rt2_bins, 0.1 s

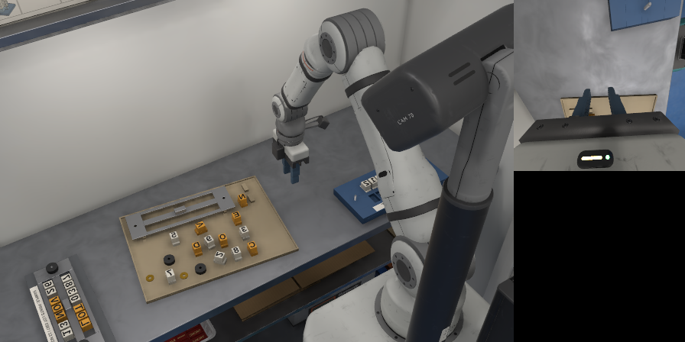R 584 -47 97, 0 -1 -100, -100 10 0, 32. Base. Camera -361 558 1159, 64 -34 -68, -50 -86 -4

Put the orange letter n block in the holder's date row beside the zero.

0 137 147 126 129 130 125 181 128 128 128
